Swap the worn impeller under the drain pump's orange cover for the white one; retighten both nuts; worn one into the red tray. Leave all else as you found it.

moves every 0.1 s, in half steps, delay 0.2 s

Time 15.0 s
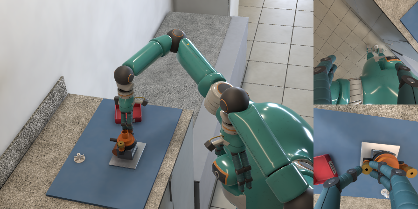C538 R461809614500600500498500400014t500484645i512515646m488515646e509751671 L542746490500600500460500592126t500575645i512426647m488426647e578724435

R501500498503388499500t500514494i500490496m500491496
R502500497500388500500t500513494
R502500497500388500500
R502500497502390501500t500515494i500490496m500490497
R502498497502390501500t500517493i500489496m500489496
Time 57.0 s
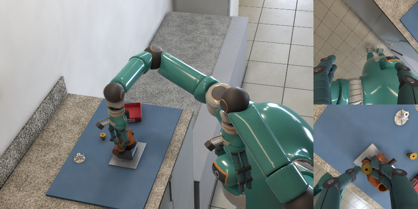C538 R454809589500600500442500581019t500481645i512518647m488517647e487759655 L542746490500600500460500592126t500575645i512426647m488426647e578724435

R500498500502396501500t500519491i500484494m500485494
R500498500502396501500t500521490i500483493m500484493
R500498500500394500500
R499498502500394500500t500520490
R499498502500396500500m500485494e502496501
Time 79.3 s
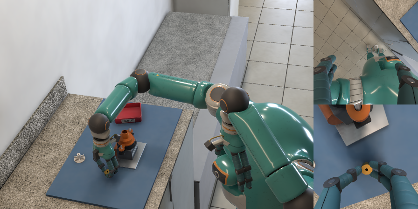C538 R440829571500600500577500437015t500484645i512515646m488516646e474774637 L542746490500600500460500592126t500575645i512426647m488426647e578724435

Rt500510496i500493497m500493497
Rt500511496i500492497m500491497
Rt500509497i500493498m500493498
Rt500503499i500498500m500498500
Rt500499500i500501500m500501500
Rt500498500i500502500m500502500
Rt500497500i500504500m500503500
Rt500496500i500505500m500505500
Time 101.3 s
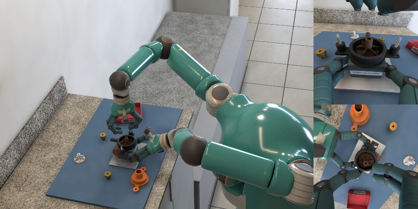C538 R458806602499600500403499475024t500479630i512521631m488520631e498754665 L462829601414544525528500596064t500543645i512462647m488462647e520761524

R501534498499492502500
R500530500
R500524500
R500522500
R500520500
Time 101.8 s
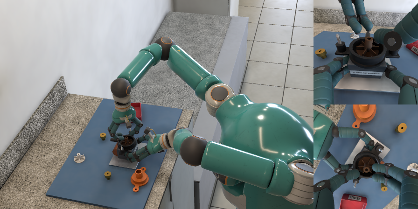C538 R458813601500600500406500465024t500479630i512521631m488520631e498755665 L462829601414544525528500596064t500543645i512462647m488462647e520761524

R500512500
hold
hold
Rt500503500i500495500m500496500
Rt500504500m500495500
R503500499t500504500i500495500m500495500
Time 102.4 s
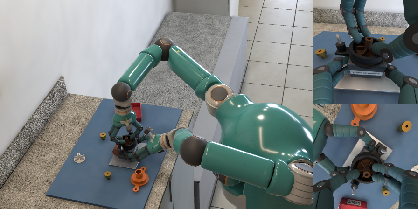C538 R458818602500600500406500465024t500479630i512521631m488520631e498756665 L462829601414544525528500596064t500543645i512462647m488462647e520761524

Rt500504500i500495500m500495500
Ri500495500m500495500
Rt500503500i500495500m500495500
Rt500503500i500494500m500495500
Rt500504500i500494500m500495500
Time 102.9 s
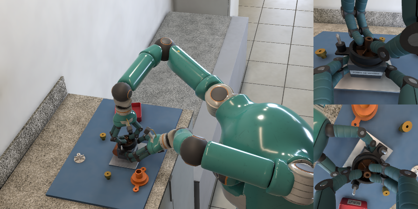C538 R459818601500600500406500465012t500484630i512513631m488513631e498756665 L462829601414544525528500596064t500543645i512462647m488462647e520761524

R500500500t500504500i500497500m500500499
Rt500505499i500500499m500501499
Rt500503497i500496497m500496497
Rt500509492i500489493m500489494
Rt500512490i500486492m500485492
Rt500512491
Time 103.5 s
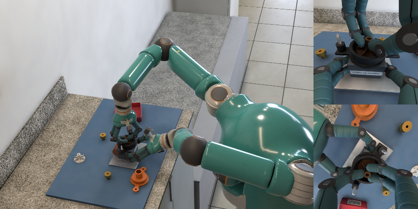C538 R459818601500600500406500465004t500489630i512509631m488511631e498756665 L462829601414544525528500596064t500543645i512462647m488462647e520761524

Rt500513492i500493497m500485492
Rt500513492m500486493
Ri500494498
Rt500513491i500492497m500485492
Ri500491494m500486492
hold
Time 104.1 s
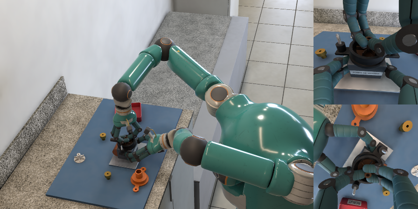C538 R459818602500600500406500465000t500491629i512502629m488508631e498756665 L462829601414544525528500596064t500543645i512462647m488462647e520761524

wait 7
R500500500
R502500501
R502502501
R503504502
R504504500
R504506500t500514490i500492495m500485491
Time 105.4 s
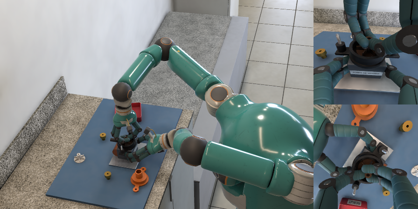C538 R459818602500600500406500465000t500492628i512500628m488508631e498756665 L462829601414544525528500596064t500543645i512462647m488462647e520761524

R506508501t500515489i500491494m500484490
R506508501t500516487i500489493m500483489
Rt500514489i500490494m500487492 Lt500471494i500522496m500522496
Rt500514490i500489494m500488493
Rt500514490i500489494m500489494
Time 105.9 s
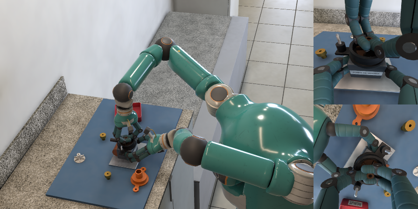C538 R460819602500600500406500465000t500496626i512500626m488501627e499756666 L462829601414544525528500596064t500543645i512462647m488462647e520761524

hold
L498498499
L498502499
R500500500t500514490i500488494m500489494 L500506500
R500496500 L503510499
R502490501 L503514499
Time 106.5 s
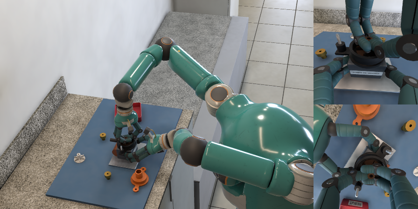C538 R460819602500600500406500465000t500497626i512499627m488499627e499756666 L462829600414544525528500596064t500543645i512462647m488462647e520761524

R503484499t500515488i500487492m500488492
R504480500t500515488i500486491m500487491
Rt500515487m500486490
R503484499t500515487m500485490
Rt500515487
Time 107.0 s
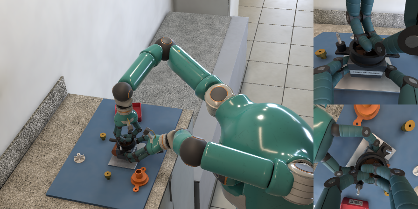C538 R460818602501600500406501465000t500499627i512499629m488500629e499756666 L461829601413543525527500596064t500543645i512462647m488462647e519762524

Ri500485489
Rt500516486m500485489
R504482500
R504480500
hold
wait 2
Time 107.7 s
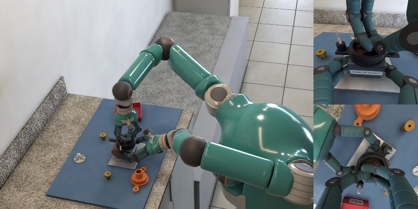C538 R460817602501600500406501465000t500500628i512499630m488499630e499756666 L461829601413543525527500596064t500543645i512462647m488462647e519762524

R503492499
R503502499
R504510500
R506516501
R508518502
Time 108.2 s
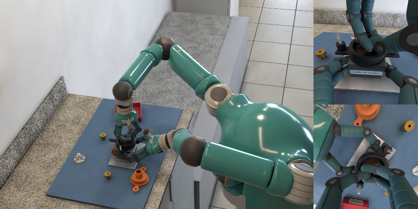C538 R460818602500600500406500465000t500500628i512499629m488499629e499756666 L461829600413543525527500596064t500543645i512462647m488462647e520762524

R511518504t500515487i500486490
R513520505i500486491m500486491
R513522505t500514488
hold
R514518503
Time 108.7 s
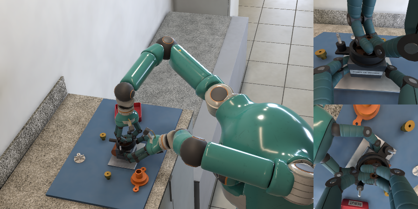C538 R460819602498600499406498465000t500501626i512498628m488499628e500755667 L461829600413543525527500596064t500543645i512462647m488462647e520762524

hold
hold
R510508503
R506500501
R504494500
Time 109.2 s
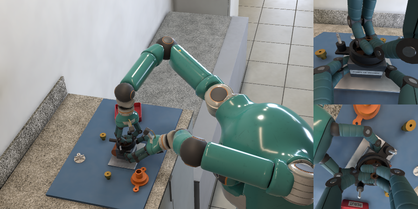C538 R460820602498600499406498465000t500502626i512499628m488499628e500756667 L461829600413543525527500596064t500543645i512462647m488462647e519762524

R504488500i500486490
R504482500m500485490
R504478500
R503474499m500485489
R503470499
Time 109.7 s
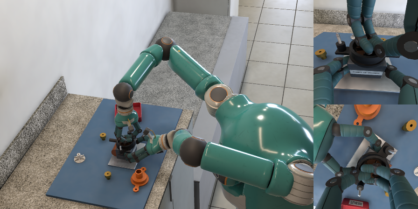C538 R460819602501600500406501465000t500502627i512499629m488499629e499756666 L461829600413543525527500596064t500543645i512462647m488462647e519762524

Rt500514487
hold
R498484499
hold
hold
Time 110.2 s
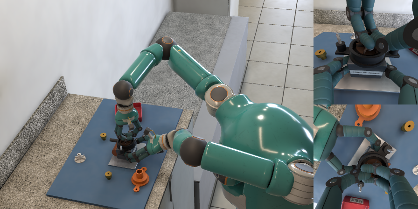C538 R461817602501600500406501465000t500501627i512499629m488499630e499755666 L462829600413543525527500596064t500543645i512462647m488462647e520762524

R501468498
R503464499
R503470499499500502500
R503482502m500486490
hold
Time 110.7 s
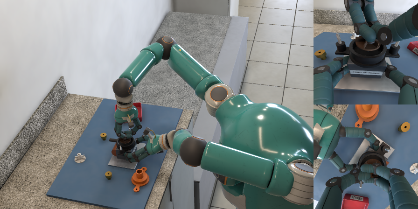C538 R461813602500600500406500465000t500501627i512498629m488498629e500755666 L461829600413543525527500596064t500543645i512462647m488462647e520761524

hold
R500498500 L505508498
R500492500 L504502500
R500490500 L504498500
R501492498 L502494501
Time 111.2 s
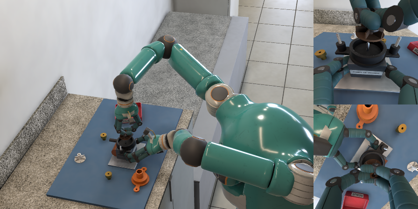C538 R461810602500600500406500465000t500501627i512498629m488498629e500754666 L461829600413543525527500596064t500543645i512462647m488462647e519762524

L502494501
R500498500
hold
hold
R501488510500496500500 Lt500478496i500517497m500517497
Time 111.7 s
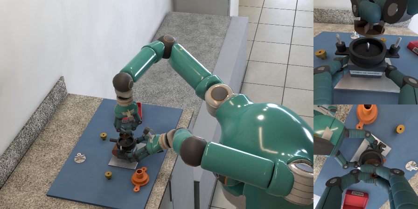C538 R461808602500600500406500465000t500501627i512498629m488498629e500754666 L462829600414544525528500596064t500543645i512462647m488462647e519761524

R500478525500490500500 Lt500492499i500506499m500506499
R496484555500480500500 Lt500501500i500499500m500499500
R495496582500472500500 L500494500t500502500i500498500m500498500
R495504598500468500500 L514492496t500503500i500497500m500497500
R494510600502466501500 L528492491t500503500i500496500m500496500
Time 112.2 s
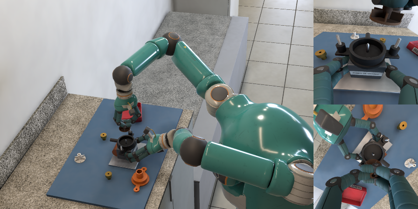C538 R460805611500600500411500455000t500501627i512498629m488498629e505752669 L462828600414544525528500596067t500545645i512460647m488460647e520761524

R494514600503466499500 L535484490t500511500i500486500m500487500
R495518598503466499500e549494519 L537476487498500495500t500509500i500486500
R493520597502466501500 L543458481495498481500i500491500
R493522597502466501500 L551438471492498470500
R494530596500466500500 L558420459489500462500
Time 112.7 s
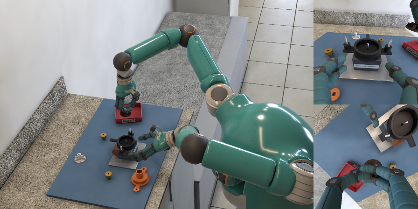C538 R459808637500600500429500430000t500501627i512498629m488498629e521748676 L470823598415547524527500596090t500554645i512447647m488448647e520756521

R494532588500466500500 L559412448489500459500e523410430
R495536575502470501500 L554420450489500462500e525426436
R496536560502476501500 L544436458493500468500e522446448
R496534539502482501500 L529456468494500478500e513470464
R498528520502488501500 L517470478496500486500e509482475
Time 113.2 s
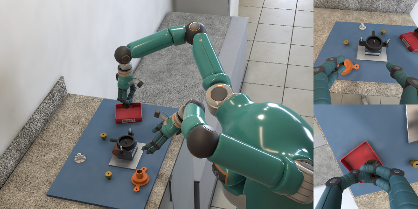C538 R457817661500600499452500412000t500501627i512498629m488498629e529747678 L484803586435573518527500596092t500555645i512446647m488446647e524735506

R499516506 L510486487498498492500e503494490
R500502500500498500500
hold
hold
hold
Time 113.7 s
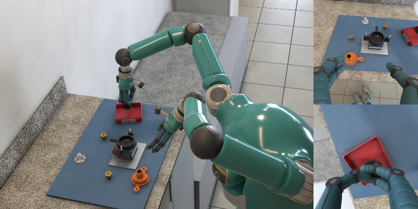C538 R457822665500600500459500409000t500501627i512498629m488498629e529748678 L488798581441579516526500597092t500555645i512446647m488446647e526730500

hold
L498502499
hold
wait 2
R495514513 L511486488497500494500
R492528523 L522468473496498486500
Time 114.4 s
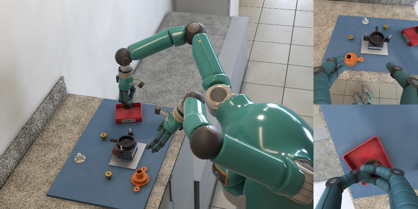C538 R457822665500600500459500409000t500501627i512498629m488498629e529748678 L487798581441579516526500597092t500555645i512446647m488446647e526730500

R495534518 L528454463496496482500
R499534506 L531452458496496479500
R500532500 L528460463495496484500
R500528500 L519472474497498489500
R500516500 L509486489497498494500
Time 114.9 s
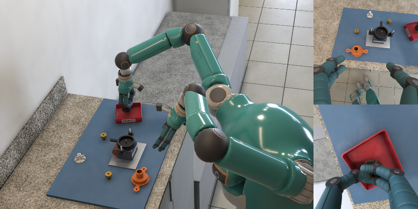C538 R456829668500600500459500409000t500501627i512498629m488498629e527748678 L494788573452587512523499597092t500555645i512446647m488446647e529726493

hold
hold
hold
R500500500m500507508
Rm500519510
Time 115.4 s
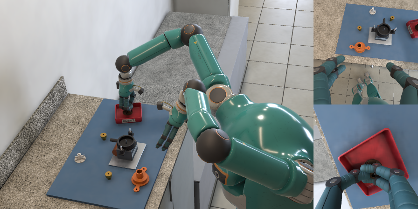C538 R456832668500600500459500409000t500501627i512498629m488498629e526749677 L496786571456589510522500597092t500555645i512446647m488446647e530725490

Rm500520510
Rm500521509
Rm500521509
Rm500521509
Rm500523506
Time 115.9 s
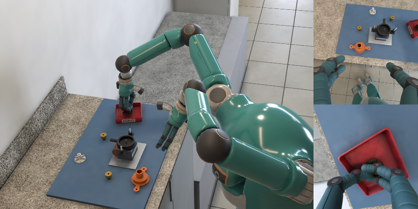C538 R456832668500600500459500409000t500505626i512500629m488508635e526749677 L496786571456589510522500597092t500555645i512446647m488446647e530725490

Rm500523504
Rm500519500
Rm500513496
Rm500498498
Rm500491502
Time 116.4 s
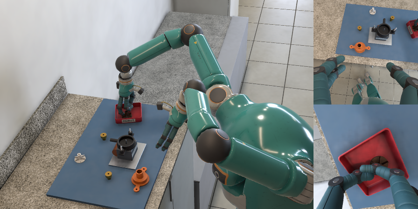C538 R456832668500600500459500409000t500507623i512497628m488541643e526749677 L496786571456589510522500597092t500555645i512446647m488446647e530725491

R500496500m500489504
R500480500m500492504
R500462500
R500458500
R500464500
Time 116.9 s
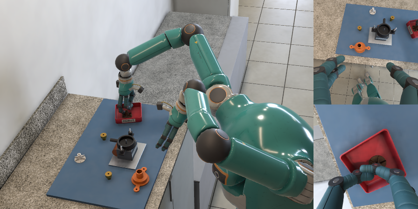C538 R456829668500600500459500409000t500507623i512497627m488533645e526748677 L496786571456589510522500597092t500555645i512446647m488446647e530725491

R500480500m500499501
R500494500
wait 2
Rt500506495i500493497m500502501
Rt500492511i500507512m500512503
Rt500459526i500540524m500525503
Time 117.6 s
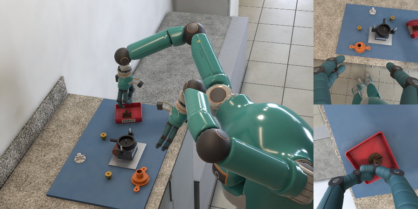C538 R456823668500600500459500409000t500507623i512497628m488531647e528748678 L496786571456589510522500597092t500555645i512446647m488446647e530725491

Rt500432523i500569518m500536499
Rt500425512i500573510
Rt500455498
Rt500480496i500520495m500509498
Rt500493498
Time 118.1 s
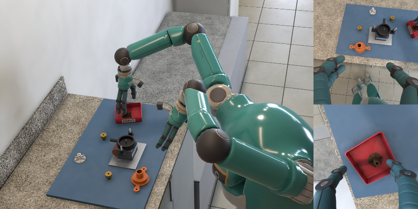C538 R456823668500600500459500409110t500438649i512563651m488567648e528748678 L496786571456589510522500597092t500555645i512446647m488446647e530725491

Rt500497499i500503499
Rt500498499i500500499
R496490495t500507499i500491499m500491500 L505492491499500497500
R490474485t500511500i500488500m500488500 L514478478500498491500
R475464463t500511500i500489500m500489500 L528460458497494485500
